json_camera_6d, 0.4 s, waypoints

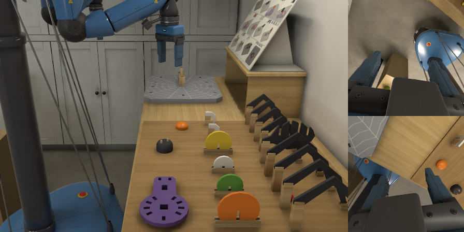R -13 -192 1170, 1 92 40, 69 28 -66, 72. L -382 -403 1687, 0 92 39, 39 36 -85, 94. Base. Camera 470, 1 -92 -38
{"right": {"position": [-0.013, -0.192, 1.170], "rotation": [0.719, -0.281, 0.635, 0.694, 0.280, -0.663], "gripper": 0.072}, "left": {"position": [-0.382, -0.403, 1.687], "rotation": [0.922, -0.146, 0.358, 0.387, 0.359, -0.849], "gripper": 0.094}, "base": [0.000, 0.000, 0.000]}

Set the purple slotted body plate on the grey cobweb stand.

{"right": {"position": [-0.015, -0.124, 1.042], "rotation": [0.515, -0.327, 0.792, 0.857, 0.202, -0.474], "gripper": 0.072}, "left": {"position": [-0.382, -0.403, 1.687], "rotation": [0.922, -0.146, 0.358, 0.387, 0.360, -0.849], "gripper": 0.094}, "base": [0.000, 0.000, 0.000]}
